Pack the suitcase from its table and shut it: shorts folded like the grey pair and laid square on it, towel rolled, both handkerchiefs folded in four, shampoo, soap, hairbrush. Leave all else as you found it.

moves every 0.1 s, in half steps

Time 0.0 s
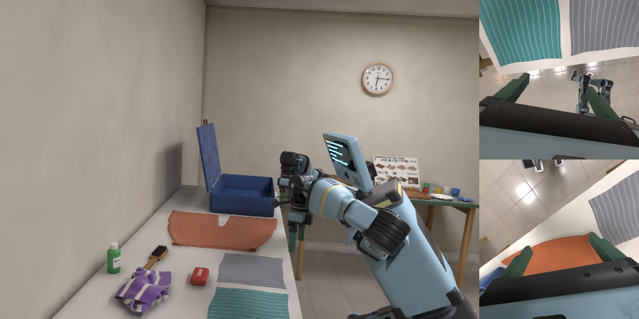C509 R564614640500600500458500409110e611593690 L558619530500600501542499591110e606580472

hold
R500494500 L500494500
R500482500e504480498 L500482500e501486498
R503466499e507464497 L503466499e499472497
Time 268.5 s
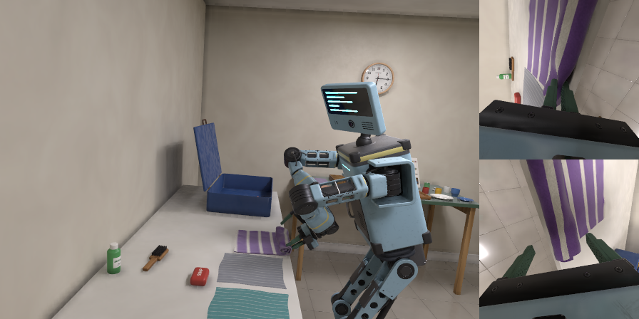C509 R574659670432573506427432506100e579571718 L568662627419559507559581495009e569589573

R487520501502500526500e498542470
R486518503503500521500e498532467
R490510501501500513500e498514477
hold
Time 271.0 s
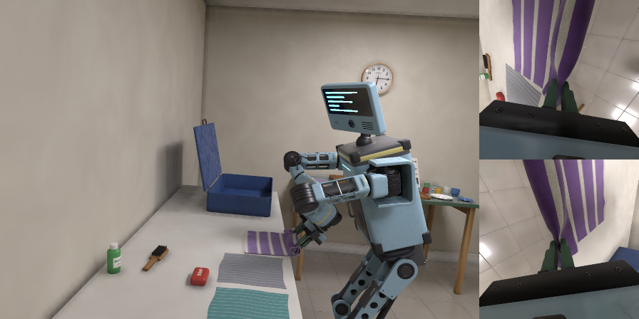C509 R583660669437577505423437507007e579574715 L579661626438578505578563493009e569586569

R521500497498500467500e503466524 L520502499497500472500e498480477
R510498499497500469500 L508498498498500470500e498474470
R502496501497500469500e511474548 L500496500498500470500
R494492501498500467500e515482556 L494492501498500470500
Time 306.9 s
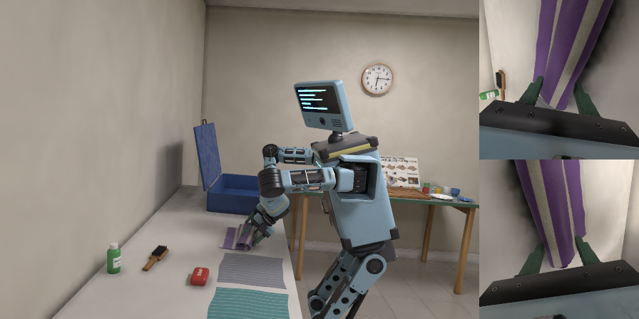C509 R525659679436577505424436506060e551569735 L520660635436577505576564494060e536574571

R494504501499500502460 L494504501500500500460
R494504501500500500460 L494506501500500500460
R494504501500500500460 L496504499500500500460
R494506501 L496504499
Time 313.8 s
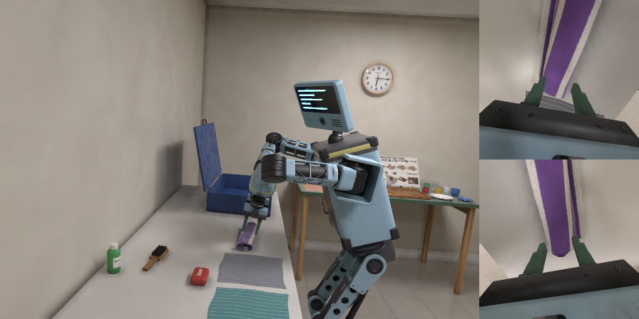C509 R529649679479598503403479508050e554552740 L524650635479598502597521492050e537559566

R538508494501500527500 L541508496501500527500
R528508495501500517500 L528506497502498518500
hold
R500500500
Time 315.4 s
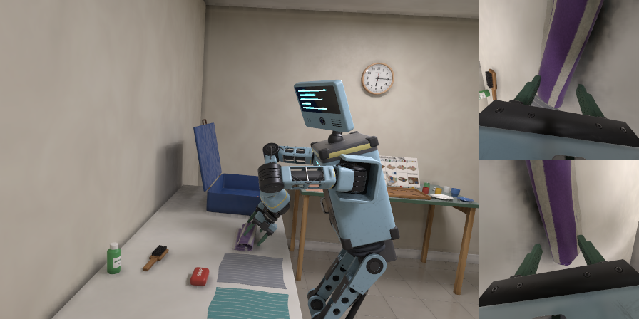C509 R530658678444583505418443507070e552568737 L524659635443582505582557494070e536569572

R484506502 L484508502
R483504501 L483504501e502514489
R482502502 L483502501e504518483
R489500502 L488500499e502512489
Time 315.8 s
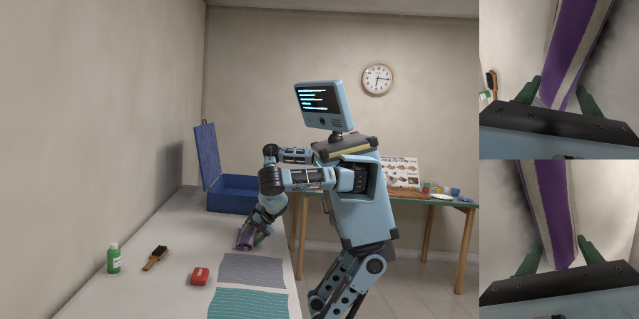C509 R526659679443582505418443507070e551568737 L521660635443582504582557494070e536572570

L494498501
hold
hold
hold
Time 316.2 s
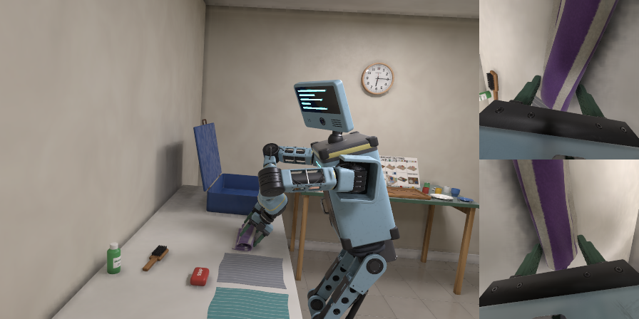C509 R526659679443582505418443507070e552568737 L520660635443582505582557494070e536572570

R498502499500500500460 L500504500500500500460
R498506499500500500460 L498506499500500500460
R497506501500500500460 L497506501500500500460
R494506501500500500460 L494506501500500500490
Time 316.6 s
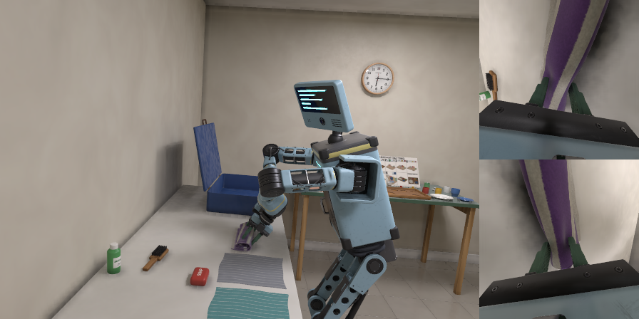C509 R525660679443582505418443507028e551568737 L520661635443582505582557494034e536573570

R494508501500500500490 L494506501500500500490
R494508501500500500490 L494508501500500500490
R496506499500500500490 L497506501500500500490
R497502501500500500491 L498502499500500500490
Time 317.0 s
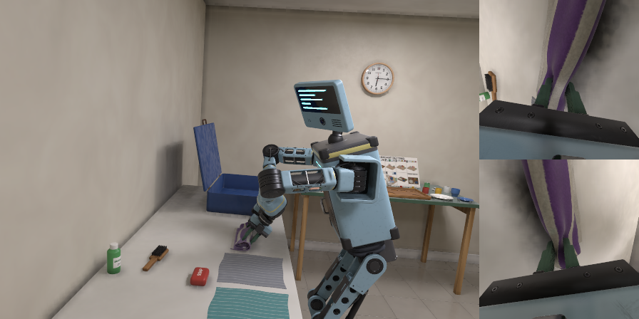C509 R524661679443582505418443507016e551569737 L519662636443582505582557494022e536574570

R499502502500500500491 L498500499500500500490
R499502502500500500493 L498502499500500500490
R500502500500500500493 L498502499500500500490
R500502500500500500493 L501502498500500500492
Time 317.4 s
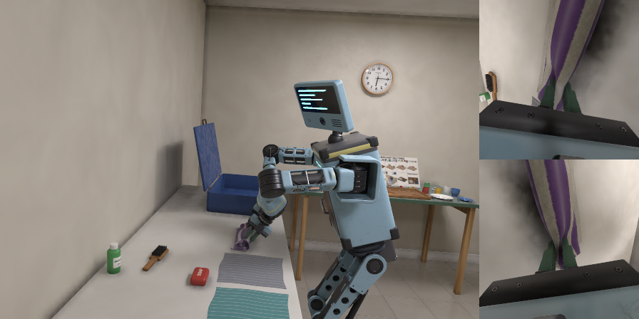C509 R524661679443582505418443507013e551569737 L519662636443582505582557494015e536574570

L501502498500500500492
R499502502 L499504497498500499493
L499504497498500499493
L500502500500500500493
hold
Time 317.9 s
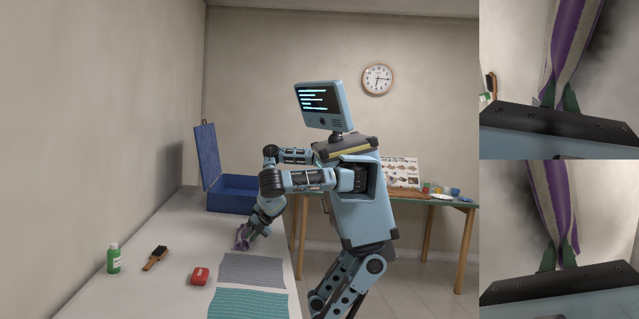C509 R524661679443582505418443507013e552569737 L519662636443582505582557493014e536574570

R499500502 L501502498498500499500
R503490502501500491500 L504492498498500492500
R506480502499500483500e502464504 L507480497498498482500
R509468501498502477500 L509468497498500477500
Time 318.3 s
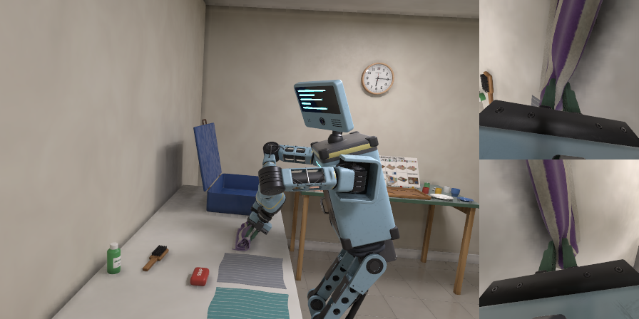C509 R525658679450586505414450507013e552566738 L520659635450587504586550493014e536571569

R510458499498502474500 L510458499500500476500
R513446499498500474500 L514446500499500473500
R516434498499500473500 L517434499497500472500e504440486
R518422498497500472500 L520422499497500472500
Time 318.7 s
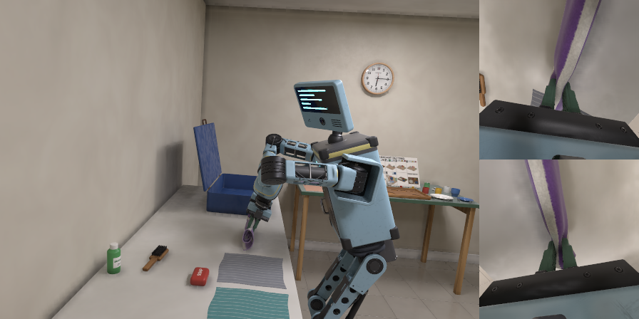C509 R528645679468595504406468508013e554554741 L523646635468595503594532493014e537560565

R521412497496500471500e522438517 L520412499497500472500
R521408497497500472500e524436514 L520408499497502472500
R521412497500500476500e521454512 L521412497498502474500
R518414498499500480500e522460514 L518414498497500479500
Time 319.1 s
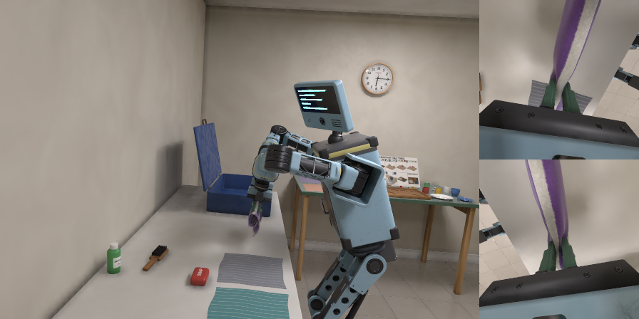C509 R533626678485599502401485508012e559541745 L527626635485599501599515492013e540548561

R518422498499500480500 L520422499498500482500
R518422498499500483500 L520422499499500483500
R520424499500500486500 L518424498498500484500
R518426498499500487500 L518426498499500487500e513466494
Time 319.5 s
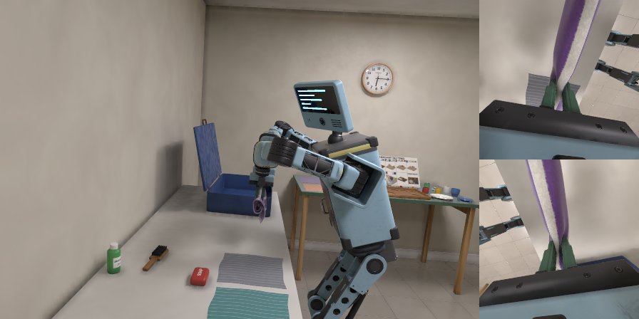C509 R537608678496600501400496508012e563534747 L531609634496600500600504492013e543541558

R517432499499500490500 L518432498499500490500e513468499
R512460501500500493500 L513458499e508480498
hold
R500502500 L500502500499500497500
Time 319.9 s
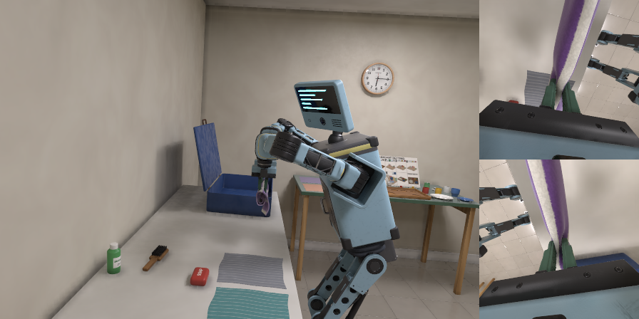C509 R539601678500600501400500508012e566531748 L534602634499600500600501492013e545537558

R498500499 L498502499499500497500
L500500500499500497500
L500500500499500497500
hold
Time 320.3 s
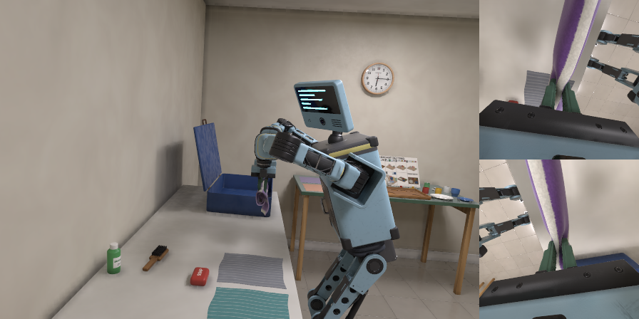C509 R539601677500600501400500508012e565531748 L533602634500600500600500492013e545537558

hold
hold
hold
hold
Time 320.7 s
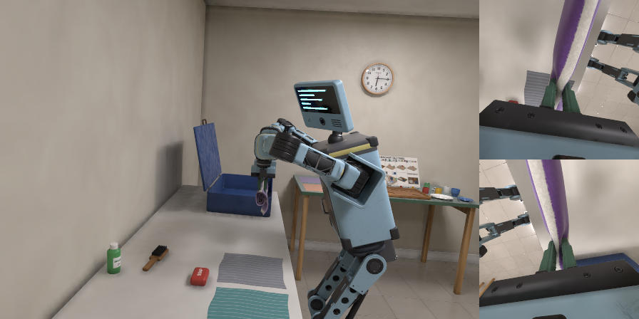C509 R539601677500600501400500508012e565531748 L533602634500600500600500492013e545537558

hold
hold
hold
hold
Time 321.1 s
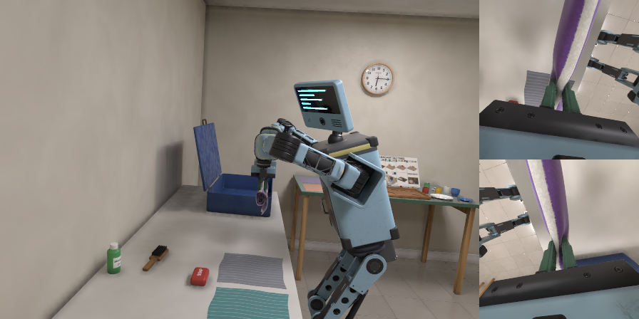C509 R539601677500600501400500508012e565531748 L533602634500600500600500492013e545537558

hold
hold
hold
hold
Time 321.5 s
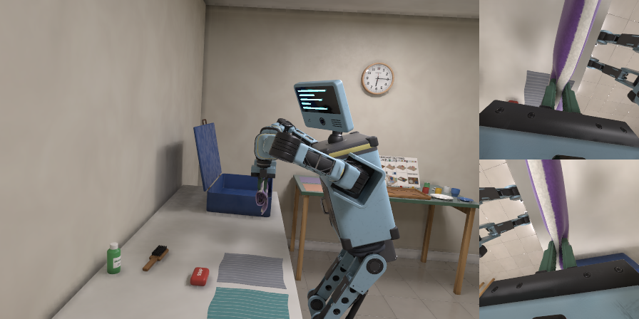C509 R539601677500600501400500508012e565531748 L533602634500600500600500492013e545537558

hold
hold
B500498500
B500496500
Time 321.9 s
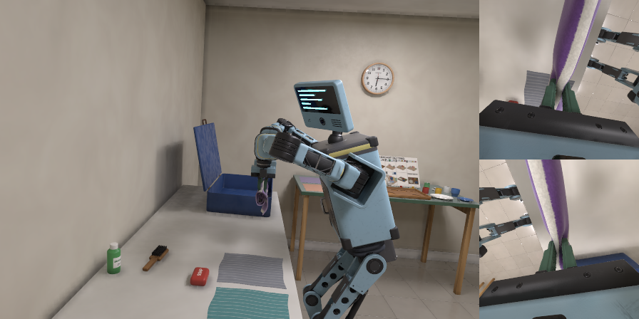C509 R539601678500600501400500508012e565531748 L533602634500600500600500492013e545537558

L502500501 B500493500
B500491500
B500488499
B500486499
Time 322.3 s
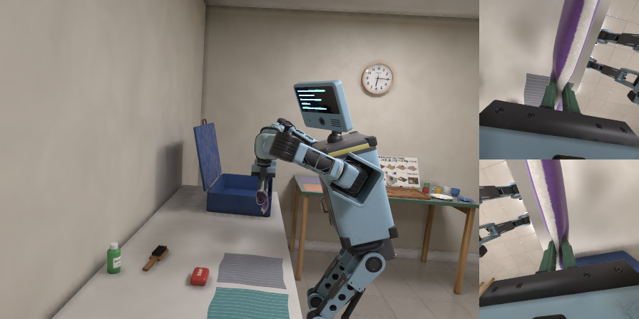C509 R539601682500600501400500508012e566531752 L534602639500600500600500492013e545537562

B500484500
B500481500
B500479499
B500477499
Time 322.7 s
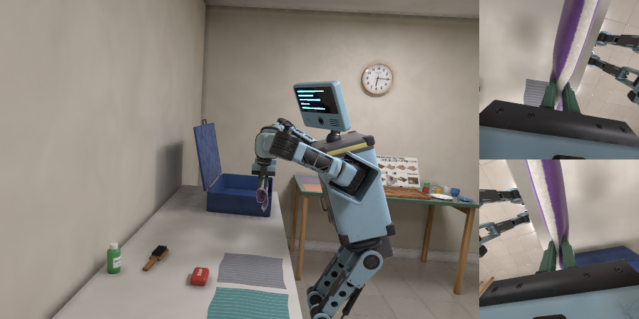C509 R540601691500600501400500508012e567531760 L535602648500600500600500492013e546537570

B500475499
B500473499
B500471499
B500470499
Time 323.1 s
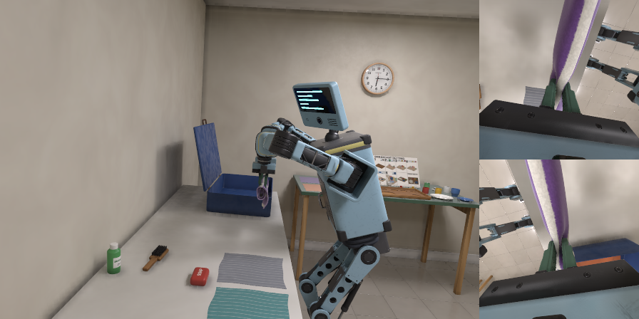C509 R541601702500600501400500509012e568531772 L536602658500600500600500492013e547537582

B500468499
B500467499
B500465499
B500464499
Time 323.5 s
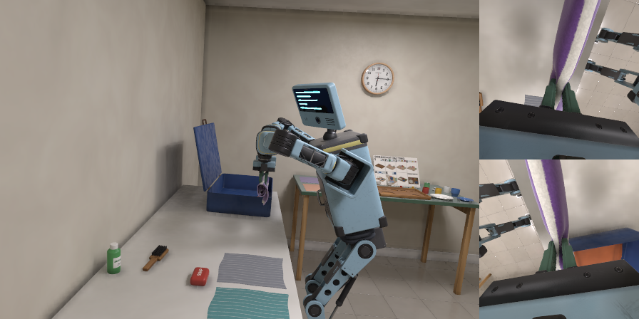C509 R543601718500600501400500509012e570531787 L537602675500600500600500491013e548537597

B500462499
B500462499
B500462499
B500462499
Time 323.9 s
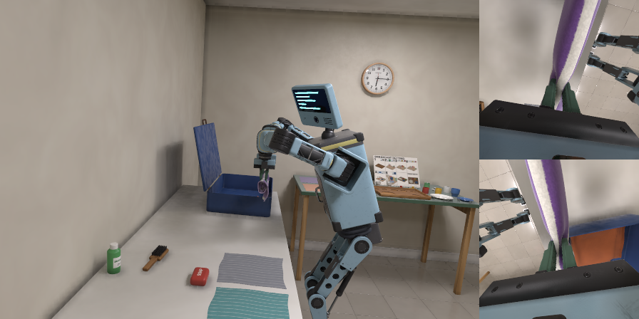C509 R545601736500600501400500509012e572531803 L539602692500600500600500491013e549537614

B500460499
B500460499
R501500503 B500460499
B500460499
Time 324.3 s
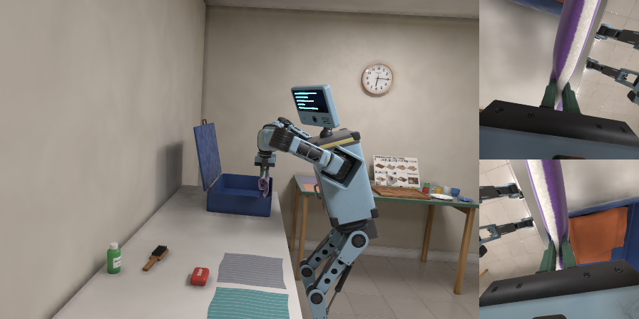C509 R547601754500600501400500510012e574531821 L541602710500600500600500491013e551537631

B500461499
B500461498
B500461498
B500462499
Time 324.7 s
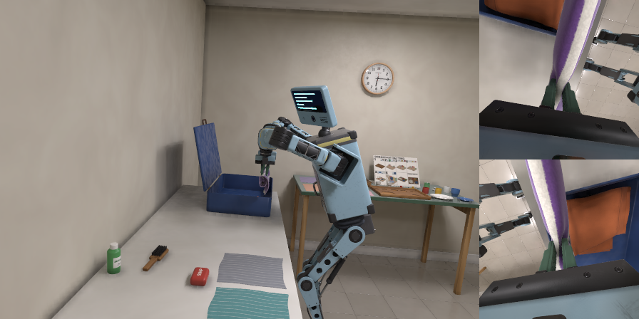C509 R549601771500600501400500510012e577531839 L542602728500600500600500490013e552537649

B501463499
B501464499
B500466499
B500468499
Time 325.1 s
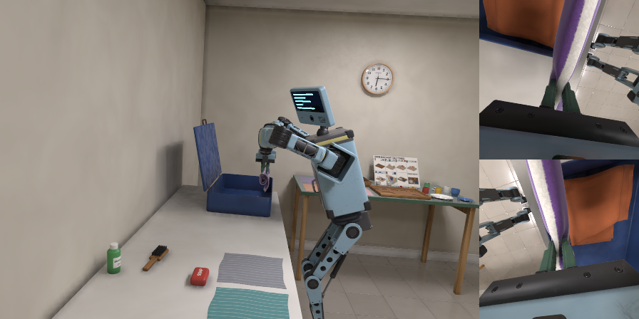C509 R550601787500600501401500510012e578531854 L544602744500600500599500490013e553537665

B500468499
B500470499
B500471499
B500473499
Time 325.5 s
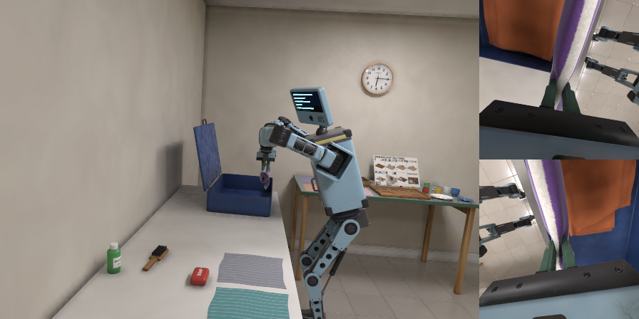C509 R552601800500600501401500511012e580531868 L545602757500600500599500490013e555537679

B500476500
B500478500
B500479499
B500482499
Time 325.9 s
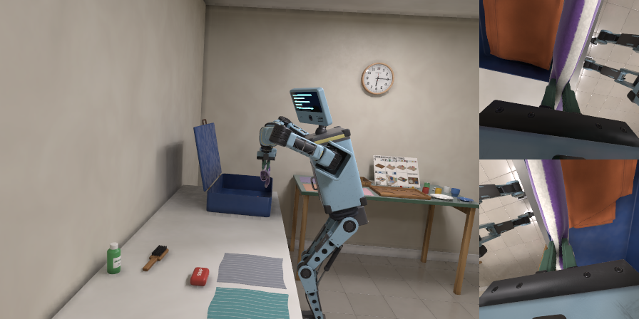C509 R553601810500600501401500511012e582531878 L546602767500600500599500490013e556537689

B500484499
B500487500
B500489500
B500491500
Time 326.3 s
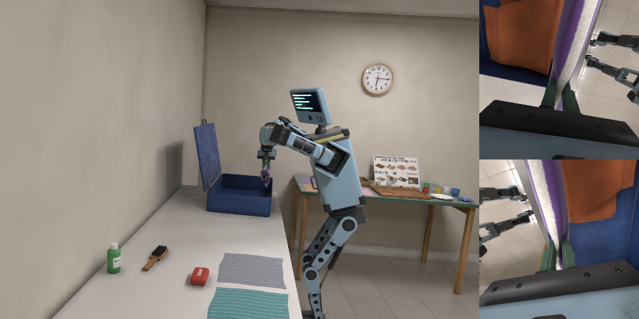C509 R554601815500600501401500511012e582531884 L547602772500600500599500489013e556537695

B500494500
B500497500
hold
hold
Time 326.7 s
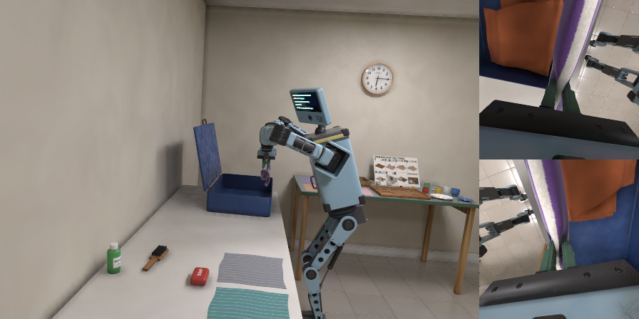C509 R554601816500600501401500511012e583531886 L547602773500600500599500489013e556537697

hold
hold
hold
hold
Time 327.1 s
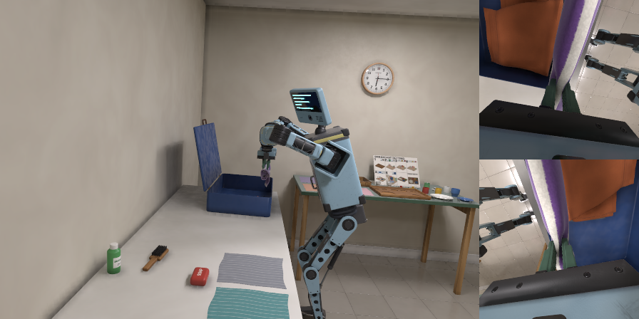C509 R554601816500600501401500511012e583531886 L547602773500600500599500489013e556537697

hold
hold
hold
hold
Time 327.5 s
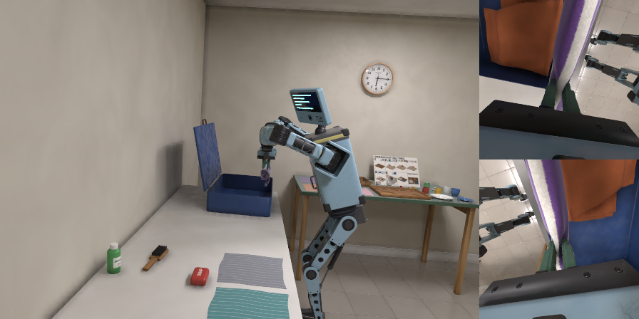C509 R554601816500600501401500511012e583531886 L547602773500600500599500489013e556537697

R497532501499500497500 L497530501499502497500
R493562500498500496500 L497562501499502494500
R490574501499502494500 L496574499500500493500
R491568503499502494500 L496568499499500494500e488530507
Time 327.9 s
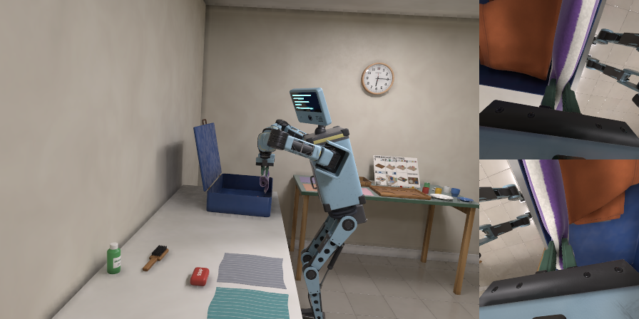C509 R553612816502600500401502511012e579537885 L547613773502600500599498489013e554543698

R496566502499500494500 L498564499499500494500
R499564502499500494500 L502562501499500494500
R500560500500500493500e483530489 L500560500500500493500
R500558500498500492500e487526491 L500560500500500493500
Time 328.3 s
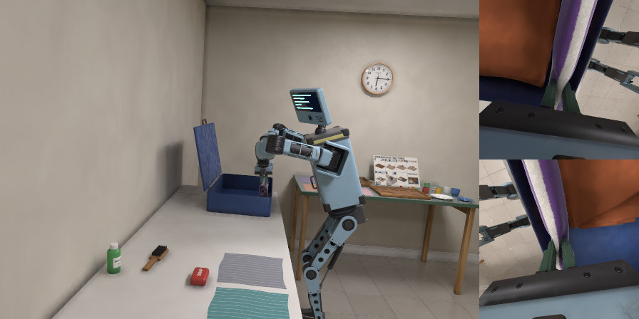C509 R552627817507600499401507511012e576544884 L546628773507600499599493489013e552550700

R500556500498500492500e487532494 L500556500498502492500
R500554500498500492500 L501552498499502490500
R502552501499500490500 L500550500499500490500
R502546501499500490500 L500548500499500490500
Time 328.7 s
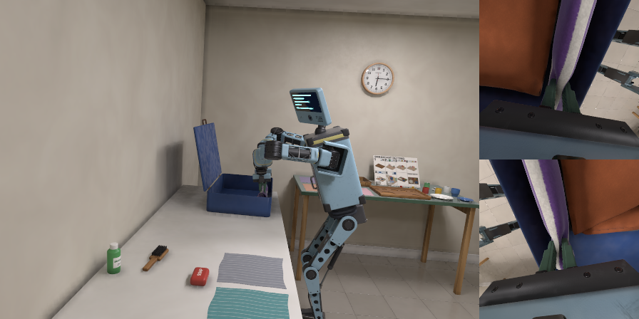C509 R552639817513599498401513511012e573552882 L546640774513599499599487489013e550558702

R506546499499500490500 L504546498499500490500
R507544500499500490500 L508544498499500490500e496524509
R510540499499500490500 L511540498499500490500
R513536499498500492500 L511536498498500492500
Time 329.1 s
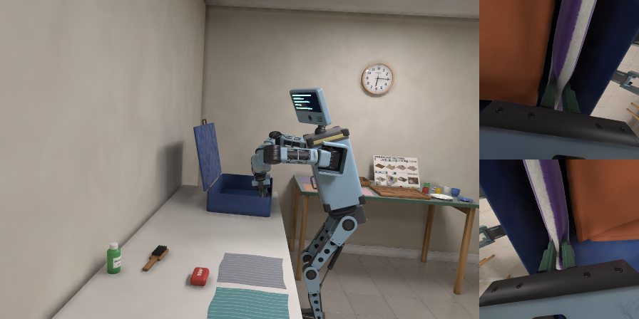C509 R554648816520598498403520511012e571559881 L548649773519598498598481489013e549564703

R510532499500500493500 L510532499498500492500
R507528500500500493500 L507526500498500492500
R507524500499500494500 L508522498500500493500
R507520500499500494500 L506518499499500494500
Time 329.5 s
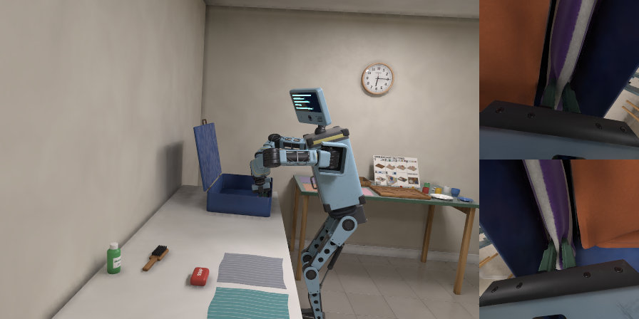C509 R555654816523597497403523511012e570564880 L549654773523597498597477489013e549569705

L503512499
hold
R500500500
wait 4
R497500501500500500540 L497498501501500498540
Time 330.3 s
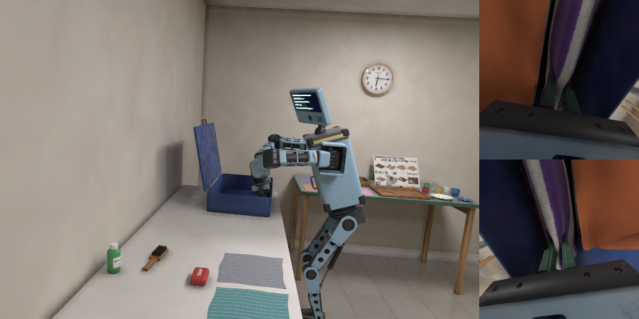C509 R555655816524597497404524511012e570565880 L550656773524597497596476489013e549570705

R493498500500500500540 L493498500500500500540
R492498502500500500539 L491498499500500500536
R490496501 L492496502
R490488501 L492488502
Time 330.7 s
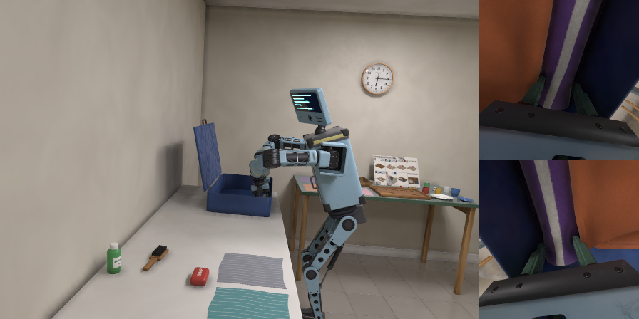C509 R554654816524597497403524511055e570565879 L548655773524597497596476489055e549570705

R492480502 L492480502
R494486501 L494486501
L497496501
R500500500
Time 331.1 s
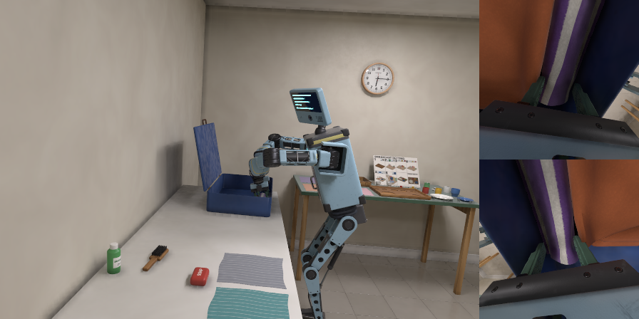C509 R552652817524597497403524511055e570564880 L547652773524597497596476489055e549569705

L500500500
R500496500 L500498500
R497480501501500503500e502480501 L497482501501500503500
R493462500501500506500e505466503 L493462500500500507500
